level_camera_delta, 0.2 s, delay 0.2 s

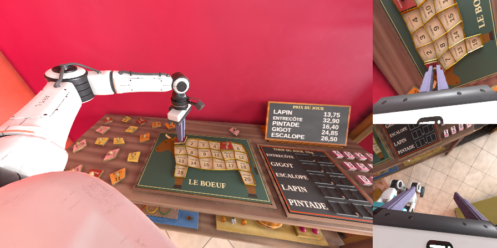R 465 199 -96, 0 100 0, 81 0 -59, 128. L -25 414 432, -1 100 0, -38 0 -92, 11. Base. Head 36 38. Camera 468, 0 62 79, 100 0 0

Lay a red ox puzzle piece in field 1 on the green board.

L501514500500500500489 B500500500 E499500
